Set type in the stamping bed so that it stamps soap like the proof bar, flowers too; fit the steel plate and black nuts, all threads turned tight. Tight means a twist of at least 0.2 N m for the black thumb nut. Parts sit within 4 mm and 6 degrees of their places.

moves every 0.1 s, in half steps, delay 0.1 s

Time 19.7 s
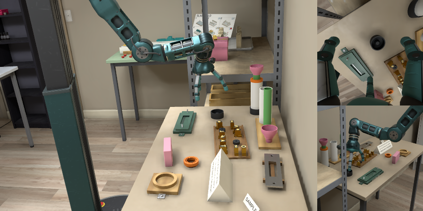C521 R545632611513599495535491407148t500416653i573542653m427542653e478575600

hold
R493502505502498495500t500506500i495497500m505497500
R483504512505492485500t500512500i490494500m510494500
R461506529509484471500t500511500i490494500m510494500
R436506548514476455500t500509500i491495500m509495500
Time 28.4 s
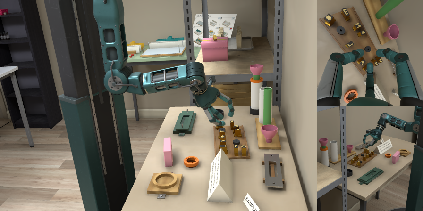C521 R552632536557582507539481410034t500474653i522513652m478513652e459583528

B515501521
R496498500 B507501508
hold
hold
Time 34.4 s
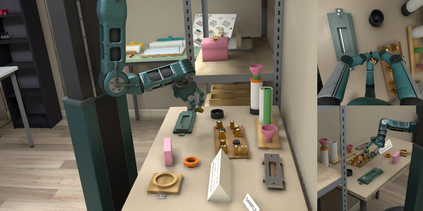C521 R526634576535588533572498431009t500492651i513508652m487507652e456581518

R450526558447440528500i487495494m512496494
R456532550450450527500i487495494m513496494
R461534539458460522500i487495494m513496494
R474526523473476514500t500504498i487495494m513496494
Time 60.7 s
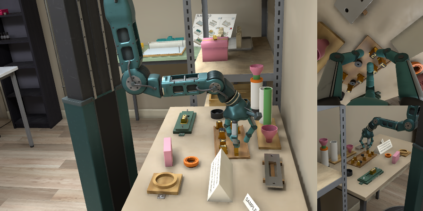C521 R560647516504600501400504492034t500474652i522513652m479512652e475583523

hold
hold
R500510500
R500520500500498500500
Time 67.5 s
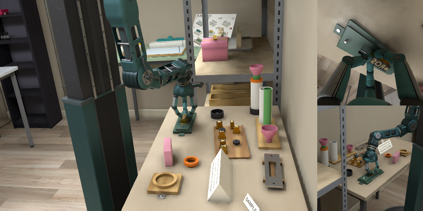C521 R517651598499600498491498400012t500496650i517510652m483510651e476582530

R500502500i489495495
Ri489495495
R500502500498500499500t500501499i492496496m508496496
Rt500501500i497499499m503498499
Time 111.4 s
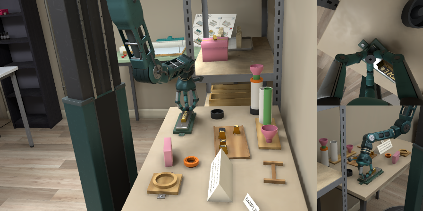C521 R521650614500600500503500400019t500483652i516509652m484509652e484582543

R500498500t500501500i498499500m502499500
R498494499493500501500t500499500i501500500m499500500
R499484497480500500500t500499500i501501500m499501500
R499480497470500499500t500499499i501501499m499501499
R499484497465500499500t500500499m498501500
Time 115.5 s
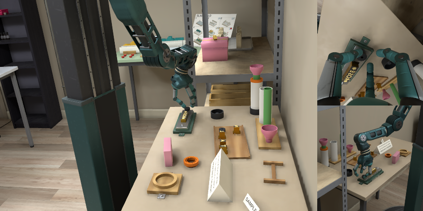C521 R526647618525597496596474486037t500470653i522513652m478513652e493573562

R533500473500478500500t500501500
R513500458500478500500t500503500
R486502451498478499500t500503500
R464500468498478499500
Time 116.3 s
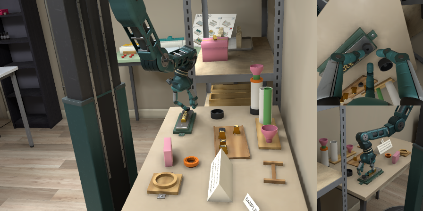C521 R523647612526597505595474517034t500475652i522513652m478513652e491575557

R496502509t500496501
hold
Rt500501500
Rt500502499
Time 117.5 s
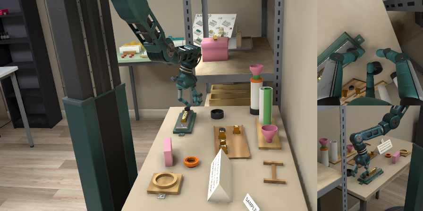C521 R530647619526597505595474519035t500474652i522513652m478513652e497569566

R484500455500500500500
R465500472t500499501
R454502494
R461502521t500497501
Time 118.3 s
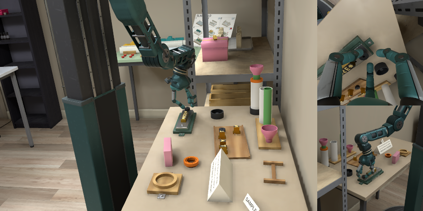C521 R523647618525597505595474520036t500472653i522513652m478513652e492573562

R548500496
R535500472
R515500454t500502500
R490500451
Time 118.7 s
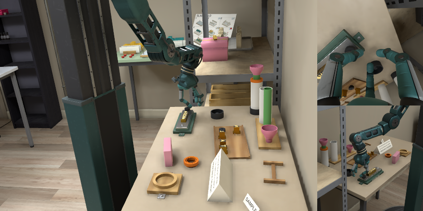C521 R531647617525597505595474519035t500474652i522513652m478513652e498569565

R469500463
R456502486
R455502512
R468500536t500496501
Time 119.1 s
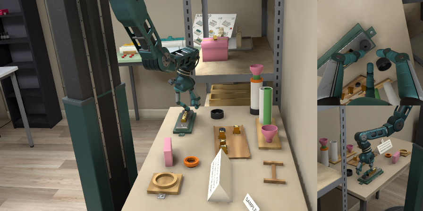C521 R525647611526597505595474519033t500477652i522513652m478513652e493575557

R490500549t500495501
R516502545
R537502533
R546500506
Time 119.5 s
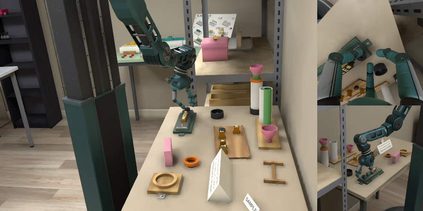C521 R524647619525597505595474520037t500470653i522513652m478513652e494571564

R543500480t500502499
R524500458t500503499
R502502445t500503499
R476500458
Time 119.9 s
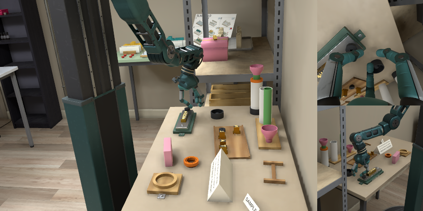C521 R531647615525597505595474519035t500474652i522513652m478513652e497570564

R458500476
R454502505t500497501
R461502526499500502500
R477504525498500513500t500502500i496498499m504498499
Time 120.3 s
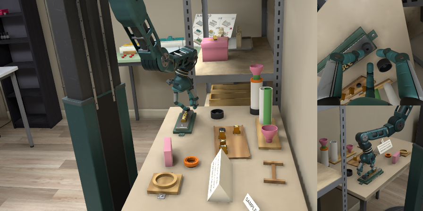C521 R523647612525597505595474519035t500474652i522513652m478513652e492575557

R493508510494500526500t500505499i494496498m507496498
R500512500494500532500t500506498i493496497m508496497
R503516499494500531500t500499501i502501501m499501501
R501512498496500522500t500502501i500500502m501500502
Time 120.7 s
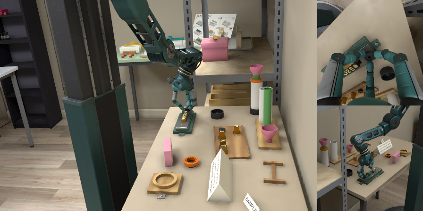C521 R521650614507600501598493520023t500479651i516510650m484509650e498570564

Rt500499501i502501502m498501502
Rt500506498i493496497m507496497
Rt500512495i485491492m515491492
Rt500514494i483490491m518489490
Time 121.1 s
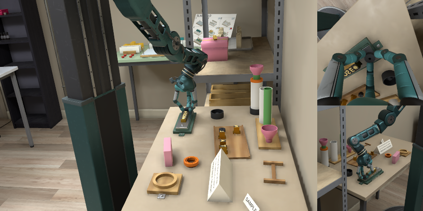C521 R521651614500600500598500520023t500480651i517510651m483510652e503563570

Rt500508497i488493495m513493494
R498500499t500509496i487492494m514492493
R498502499500502500500t500510495i486492492m515492492
R498502499500534500500
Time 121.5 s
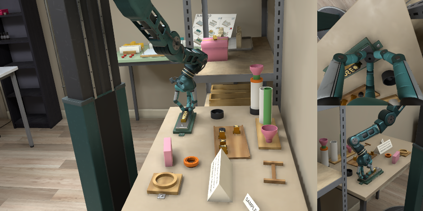C521 R521651614500600500598500520020t500481651i516509651m484509652e503563570

R499502497500580500500t500511494i484491491m517490490
R499502497500606500500t500512495
R498502499500614500500
R498502499500616500500
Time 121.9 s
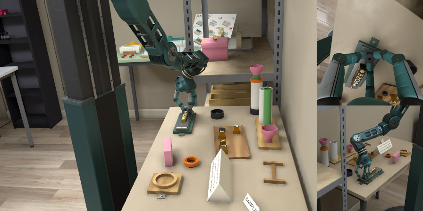C521 R521651614500600499592499462020t500481651i515509651m484509651e499571560

R498502499501616498500
R498502499501616498500
R497502501503616499500
R500502500503608499500m515491492
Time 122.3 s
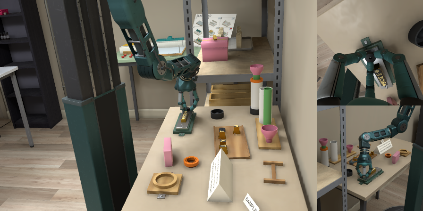C521 R520651614500600499531499405020t500482651i517510651m485509651e489580547

R501502498501598498500
R500500500501584498500
R500500504503550499500
R502500505
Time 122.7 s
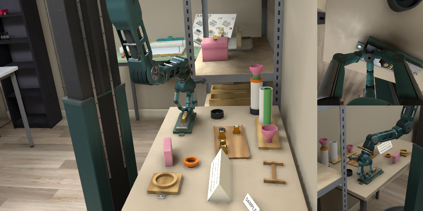C521 R520651613499600500467500406020t500479652i515509651m486508651e481582542

Rt500515493i484490491m513492493
hold
Rt500509496i488492494m510494495
Rt500502499i496498499m503498499
R504498502498494499500t500499500i500500499m499500500
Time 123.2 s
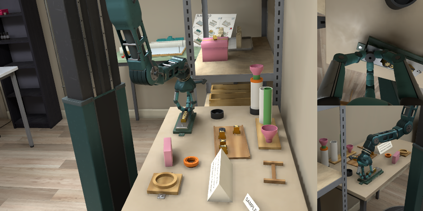C521 R520651614499600500464500407020t500481652i516509651m485508651e481583541

R503496499498462499500t500498500i501500500
R503494499500430500500t500498500i501501499m499501499
R502494501500410500500t500498500i502501500m499501499
R502496501500396500500t500497500i502501500m498501500
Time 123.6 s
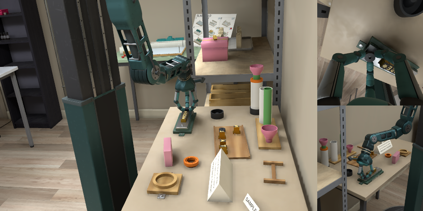C521 R520650614500600499491499400025t500478652i518510652m483510651e483582542

R500498500502390501500t500498500
R502500501502386501500i501501500m497502501
R502500501500386500500t500499501i502501501m497502501
R502500501499388502500
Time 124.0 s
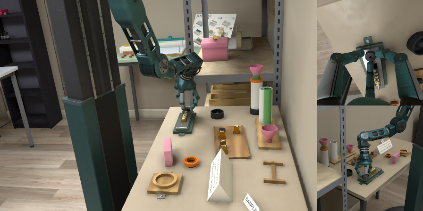C521 R520650614501600500567500425029t500476652i520511652m481511651e492578550

R500502500499388502500t500504500i497498501m503498501
R500504500500388500500t500506500
R499504502500412500500t500506500i495497500
R497504501499458502500t500505500i495497500m505497500
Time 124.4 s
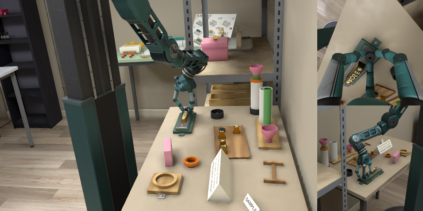C521 R521651614500600500600500501026t500479653i519511653m482511653e502567565

R500504500498516499500t500500499i495497500m501499500
R501502498498570499500t500504498i495497497m506497497
R501502498500604500500t500513494i486492492m516491491
R499502497500614500500t500521490i477487484m525486484
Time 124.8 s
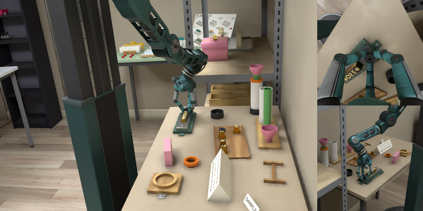C521 R521651614500600500600500497022t500480653i516509653m482510653e502567565

R496502498503616499500t500523488i475486483m526484482
R500500500503618499500i474485482m525485483
R501500498500620500500
R499500497500618500500t500520489
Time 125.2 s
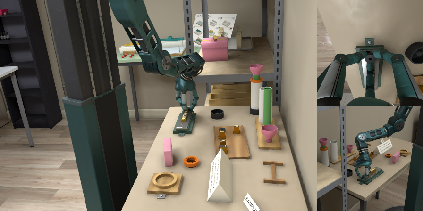C521 R521651614501600499564499423019t500483652i515509652m484509652e492578551

R497500496503612499500
R500500500504604497500
R500500500503592499500t500518491i478487487m519489488
R500498500503560499500t500507497i491495496m508495496
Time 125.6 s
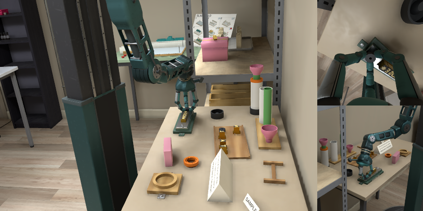C521 R521651614500600499489499401019t500482652i516509652m485509652e483582543

R497498501503520499500t500499500i501500500m501499500
R497494501503476499500t500498500i501501500m500500499
R499492502502438501500t500499500i502501500m499500500
R501494503499416502500t500499500i502501500m498501500
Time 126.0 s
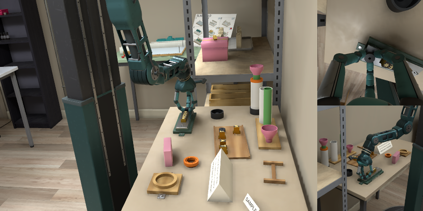C521 R520651614500600500474500403023t500479653i517510652m484510652e482582542

R502496501500406500500t500496499i503502499m496503500
R503498499502400501500i504502499m496503500
R500498500502398501500t500497500i503502500
R500498500500398500500
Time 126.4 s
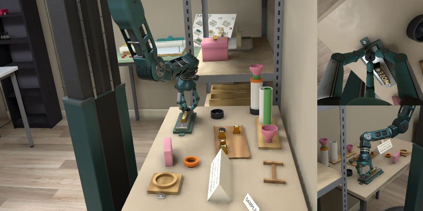C521 R521650614500600499541499409030t500476652i520512652m480511652e488580547

R502500501500398500500m499501501
R502502501500398500500t500505500i497498500m503498500
R502506501499398502500
R500506500499420502500t500505500i496498500m504497500
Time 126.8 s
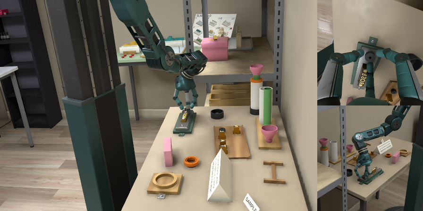C521 R521650614501600500593499464033t500476652i522512652m479512652e498573558

R497502501500462500500t500505500i497498500m504498500
R498502499500514500500t500499500i497498500m504498500
R501502498500564500500t500499500i496498500m499500500
R501502498500592500500t500501499i501500500m501499499
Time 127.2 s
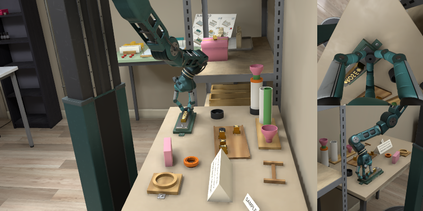C521 R520651614500600500600500493024t500480653i518510652m482510653e501568564

R498502499500600500500t500510496i491495495m511494494
R498500499500604500500t500518492i481489489m521488488
R500500500501604498500t500522489i474485483m526485483
R502500501501602498500m524486485
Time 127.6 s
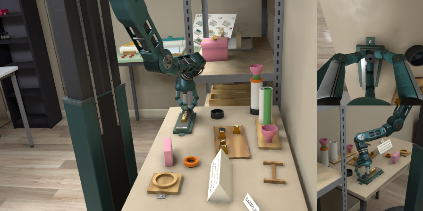C521 R520651614500600499570500429021t500481652i517510652m485509651e493577552

R499500497500602500500m526485484
R498498499503580499500i476486484m525486484
R501500503504540497500
R504500502501512498500m522488485
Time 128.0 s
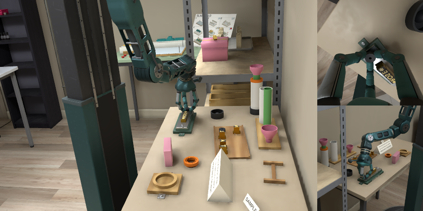C521 R520651614499600500508500400019t500482652i517510652m486508651e485582544

hold
hold
R503500499500524500500
R503500499498548499500m523488485
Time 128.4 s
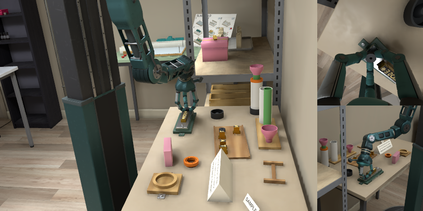C521 R520651614500600500504500400019t500483652i517510652m486508651e484582543

R504500497498556499500m523489485
R504500497501552498500m523489486
R502500496500534500500m524488485
R496500498500514500500m527487483
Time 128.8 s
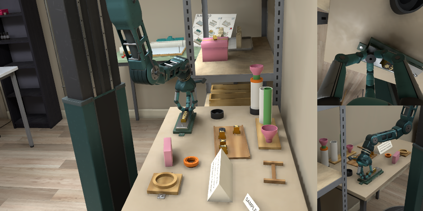C521 R521651614500600500469500405019t500484651i516509652m484509652e481582542

Ri475486483m527487483
Rm527487483
Rt500514493i480489488m521490488
R496498498t500505498i493496497m508496497
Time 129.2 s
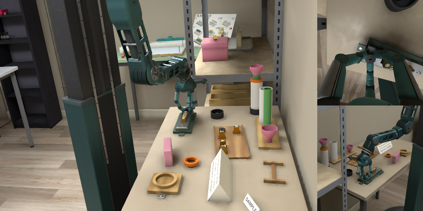C521 R521651614500600500465501407019t500483651i516509652m483510652e481583541

Rt500499500i501500500m500500501
R498496499t500499500m499501500
R498494499t500499499i501501499m498501499
R500490500500496500500t500499499i501501499m498501499
R500482500498488499500t500495500i504502500m495503500
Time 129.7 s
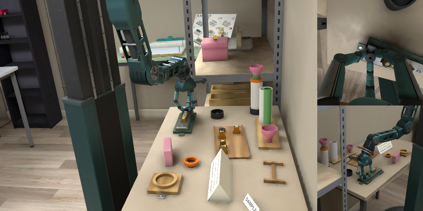C521 R521650614500600500464500407025t500480652i519511652m482510652e481583541

R504472497498472495500t500493500i505503500
R508468493496456489500
R515476487492442480500t500497500i502501500m498501500
R522484486488432470500
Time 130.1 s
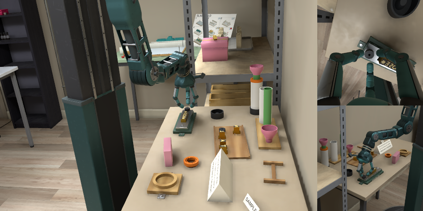C521 R521645613505600499483500401036t500474652i523513652m478513652e481583541

R529488485487428463500
R532490484486426460500
R533490482486426460500
R534488480485428462500
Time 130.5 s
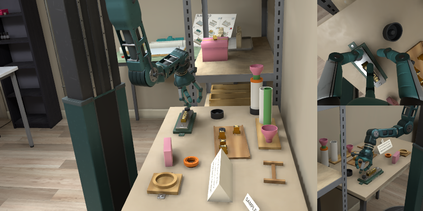C521 R528642610532595499535488407037t500473652i523514652m477513652e480583539

R532486480484428464500
R531488477481428465500
R529488476480428466500
R528488473478430467500
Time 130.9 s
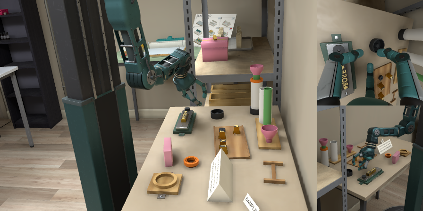C521 R536639606554583512571463440037t500473652i523514652m477513652e478584534

R527490471477432469500
R525492470474432470500
R522496468471432473500
R522496468470432475500
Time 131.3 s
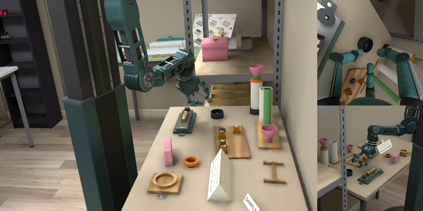C521 R542636600561573530578438490037t500473652i523514652m477513652e477585531

R522498468466432477500
R520500467464432478500
R521500466463432480500
R519500465461434484500
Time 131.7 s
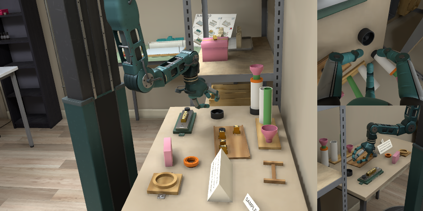C521 R546636593554572543557431544037t500473652i523514652m477513652e477585530

R518502462459434487500
R515504459458432491500
R512508457456430495500
R510510456454430498500
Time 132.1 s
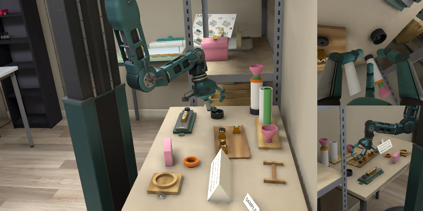C521 R550637584539581545517446582037t500473652i523514652m477513652e480584531

R509514453453430500500
R507518452454430503500
R505522452455428507500
R504524453455428510500
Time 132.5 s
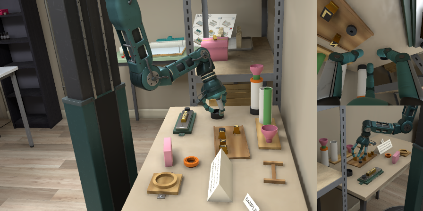C521 R551640573518594530469477592037t500473652i523514652m477513652e483584533

R505526456460436510500
R506526463467448509500
R504522478480464506500
R501516489489482504500
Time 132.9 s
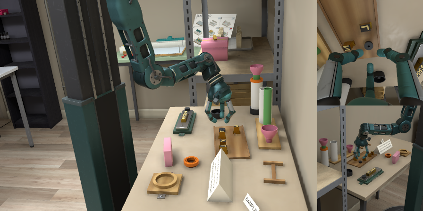C521 R552646563502600505429498571037t500473652i523514652m477513652e485583534

R498508495
R499502497500498500500
hold
hold
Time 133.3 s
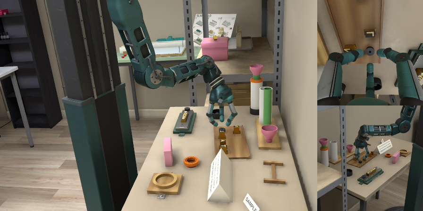C521 R552648561500600500423500564037t500473652i523514652m477513652e486583534

R500508500
R500518500
R500524500
R500528500
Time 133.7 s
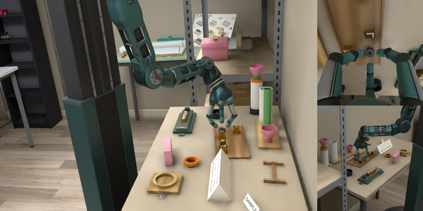C521 R552650561500600500423500564037t500473652i523514652m477513652e486583534

R500526500
R500520500t500502500i498499500m502499500
R500512500t500504500i497498500m504498500
Ri497498500
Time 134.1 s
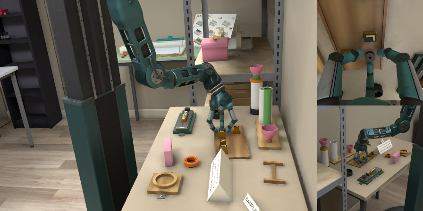C521 R552655561500600500423500564037t500473652i523513652m477513652e487583535

Rt500504500i496498500m504498500
Rt500504500i497498500m504498500
R500500500i496498500m504498500
Rt500504500i496498500m504498500
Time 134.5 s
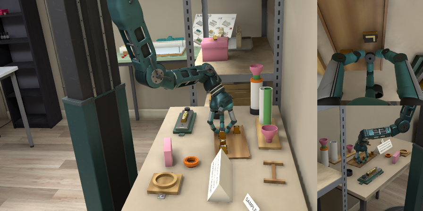C521 R552656561500600500423500564027t500479652i519511652m481511652e487583535

Rt500501500i496498500m502499500
Rt500502499i497498498m504498498
Rt500507497i491495495m510494495
Rt500512495i486492492m516491491
